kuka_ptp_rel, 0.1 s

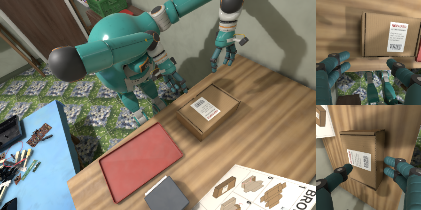R joints 143 42 -92 123 82 -74 -67, 434 39 995, 53 10 -84, -85 0 -53, 60, tips 0 -39 145, 12 38 147, -12 38 146. L joints 124 87 -79 111 -70 83 -38, 489 233 1034, 17 -17 -97, -2 -98 17, 70, tips 0 44 146, 12 -43 147, -12 -43 147. Torso joints 403. Base. Camera 778 -247 1523, -53 25 -81, 61 78 -16

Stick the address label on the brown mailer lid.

END
